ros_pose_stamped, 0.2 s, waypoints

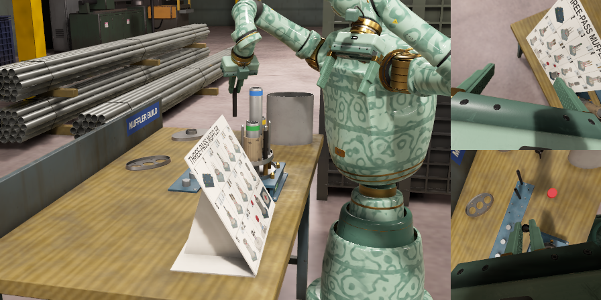R 462 -162 286, -3 -54 -84, -100 5 0, 13. L 443 449 388, 50 16 -85, 30 -95 0, 110. Base. Camera 1129 1540 602, -33 -90 -28, -94 35 -1
right_pose: {position: {x: 0.4623, y: -0.1621, z: 0.2858}, orientation: {x: 0.663, y: -0.694, z: 0.195, w: 0.205}}
right_gripper: {position: 0.0134}
left_pose: {position: {x: 0.4425, y: 0.4487, z: 0.3880}, orientation: {x: -0.951, y: -0.147, z: -0.268, w: 0.043}}
left_gripper: {position: 0.1100}
base: {forward: 0.0000, left: 0.0000, turn_left: 0.000}

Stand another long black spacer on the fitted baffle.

right_pose: {position: {x: 0.4462, y: -0.1237, z: 0.3161}, orientation: {x: 0.715, y: -0.641, z: 0.208, w: 0.187}}
right_gripper: {position: 0.0094}
left_pose: {position: {x: 0.4425, y: 0.4485, z: 0.3882}, orientation: {x: -0.951, y: -0.147, z: -0.268, w: 0.043}}
base: {forward: 0.0001, left: 0.0002, turn_left: 0.000}
